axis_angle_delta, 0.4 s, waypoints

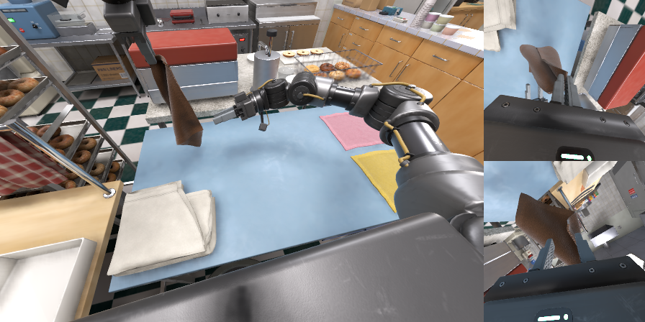R 573 -50 1091, 1 96 -28, -92 12 37, 41. L 608 87 1273, 37 -1 -93, 93 -4 37, 4. Base. Head -14 52. Camera 123 -19 1423, 60 -15 -78, -25 -97 0

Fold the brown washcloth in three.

right position: -0.7 1.7 -0.3
left position: 0.0 0.0 0.0; rotation: -0.56 -0.14 0.82 0.1; gripper: 0.0
base: 0.0 0.0 0.0
